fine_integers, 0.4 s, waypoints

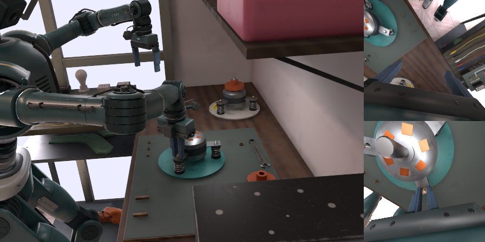R 481 -148 892, 1 0 -100, 63 -78 1, 13. L 474 204 1083, 0 0 -100, -45 89 0, 110. Base. Camera 258 -1051 1455, 23 87 -44, 96 -29 -6
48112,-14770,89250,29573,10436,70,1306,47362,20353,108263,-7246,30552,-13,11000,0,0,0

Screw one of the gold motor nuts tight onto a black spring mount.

48124,-14763,89271,31162,-3337,93,777,47355,20374,108218,-7253,30551,-11,11000,-8,5,-4
